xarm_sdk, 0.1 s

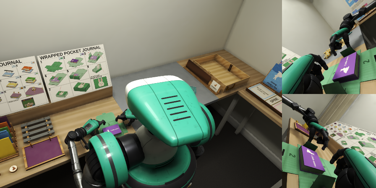R 440 -54 29, 27 52 -81, 38 71 59, 41, tips 14 9 117, 15 86 118, 6 44 74, -10 41 66, -21 39 60. L 449 84 31, 23 -53 -82, -30 76 -58, 45, tips 14 -5 116, 15 -85 118, 6 -44 74, -10 -40 66, -22 -39 60. Base. Camera -315 336 1066, 61 -42 -67, -49 -87 10
right.set_servo_cartesian([439.9, -54.4, 29.3, 144.0, -0.6, 152.2])
right.set_gripper_position(363)
right.move_thumb(14.2, 8.8, 117.3)
right.move_index(15.2, 85.7, 118.2)
right.move_middle(6.1, 43.8, 74.0)
right.move_ring(-9.7, 40.5, 65.9)
right.move_little(-21.5, 39.1, 60.1)
left.set_servo_cartesian([448.8, 84.0, 30.5, -144.7, 0.6, -157.8])
left.set_gripper_position(396)
left.move_thumb(13.8, -4.8, 116.4)
left.move_index(15.3, -85.2, 118.0)
left.move_middle(6.0, -43.9, 74.3)
left.move_ring(-9.9, -40.3, 66.0)
left.move_little(-21.6, -39.3, 59.5)
base.move(0.0, 0.0, 0.0)

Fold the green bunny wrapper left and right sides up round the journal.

right.set_servo_cartesian([453.4, -54.4, 29.1, 143.9, -0.8, 152.1])
right.set_gripper_position(369)
right.move_thumb(15.1, 7.5, 117.3)
right.move_index(15.2, 85.7, 118.6)
right.move_middle(5.9, 43.4, 74.6)
right.move_little(-20.7, 38.7, 59.7)
left.set_servo_cartesian([461.4, 82.1, 28.3, -144.3, 0.5, -157.9])
left.set_gripper_position(394)
left.move_thumb(13.8, -5.8, 116.4)
left.move_middle(6.0, -43.9, 74.4)
left.move_ring(-10.7, -40.2, 65.9)
left.move_little(-21.1, -39.3, 58.9)
base.move(0.1, 0.0, 0.0)
